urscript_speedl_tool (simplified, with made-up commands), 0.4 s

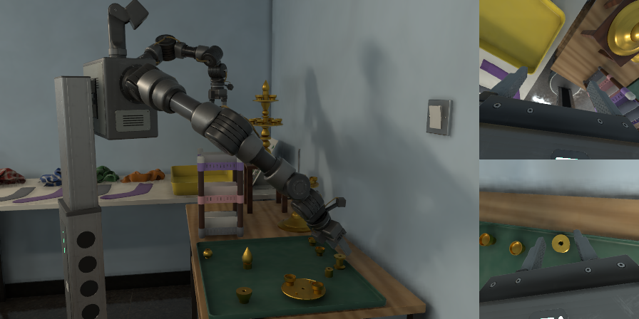R 310 475 1208, 56 77 32, 49 0 -87, 52. L -107 106 2026, 0 100 0, 51 0 -86, 110. Base. Camera 545, 0 16 99, 100 0 0

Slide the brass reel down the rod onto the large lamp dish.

right: speedl(in_tool([-0.045, -0.002, 0.055, 0.00, 0.00, 0.00]), a=5)
right: rq_move(134)
left: speedl(in_tool([0.000, 0.000, 0.000, 0.00, 0.00, 0.00]), a=5)
left: rq_move(0)
set_base([0.000, 0.000, 0.000])
